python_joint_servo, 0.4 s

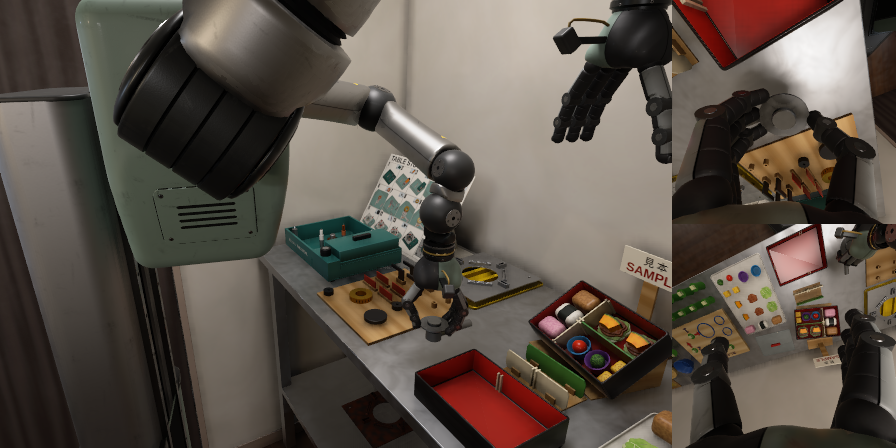R joints 140 13 -126 88 -71 49 67, 550 -104 1334, 0 0 -100, 0 100 0, 126, tips 0 -75 145, 23 74 147, 0 74 147, -23 74 147. L joints 79 32 -105 109 -73 -16 151, 432 131 937, 1 1 -100, -97 26 0, 52, tips 0 35 145, 23 -25 146, 0 -34 146, -23 -26 146. Torso joints 888. Base. Camera 99 -581 1432, 18 92 -34, 98 -20 -3
right.servo_j([2.446, 0.230, -2.204, 1.535, -1.243, 0.854, 1.169])
right.gripper.move(0.126)
right.move_thumb(0.000, -0.075, 0.145)
right.move_index(0.023, 0.074, 0.147)
right.move_middle(0.000, 0.074, 0.147)
right.move_ring(-0.023, 0.074, 0.147)
left.servo_j([1.377, 0.550, -1.839, 1.896, -1.276, -0.287, 2.638])
left.gripper.move(0.052)
left.move_thumb(0.000, 0.035, 0.145)
left.move_index(0.023, -0.025, 0.146)
left.move_middle(0.000, -0.034, 0.146)
left.move_ring(-0.023, -0.026, 0.146)
torso.move(0.888)
base.move(0.000, 0.000, 0.000)

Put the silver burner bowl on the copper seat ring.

right.servo_j([2.447, 0.230, -2.204, 1.536, -1.244, 0.854, 1.169])
left.servo_j([1.455, 0.867, -1.881, 2.060, -1.255, -0.263, 2.218])
left.gripper.move(0.037)
left.move_thumb(0.000, 0.011, 0.138)
left.move_index(0.023, -0.012, 0.143)
left.move_middle(0.000, -0.020, 0.144)
left.move_ring(-0.023, -0.013, 0.143)
